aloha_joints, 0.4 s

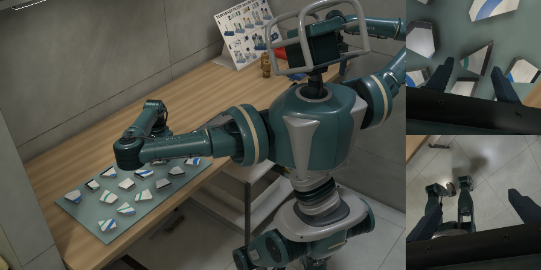R joints 147 66 -115 129 -56 98 -119, 292 -253 265, 0 0 -100, 0 -100 0, 110. L joints 86 79 -95 111 -94 82 153, 390 388 45, 1 0 -100, 86 51 1, 62. Torso joints 369. Base. Camera -832 646 1033, 76 -27 -59, -37 -93 -6
[1.501, 1.382, -1.658, 1.943, -1.647, 1.424, 2.679, 0.57, 2.559, 1.147, -1.999, 2.260, -0.969, 1.711, -2.072, 1.00, 0.369, 0.000, 0.000, 0.000]

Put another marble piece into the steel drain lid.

[1.496, 1.389, -1.660, 1.941, -1.652, 1.427, 2.703, 0.57, 2.560, 1.147, -1.999, 2.260, -0.969, 1.711, -2.072, 1.00, 0.369, 0.000, 0.000, 0.000]
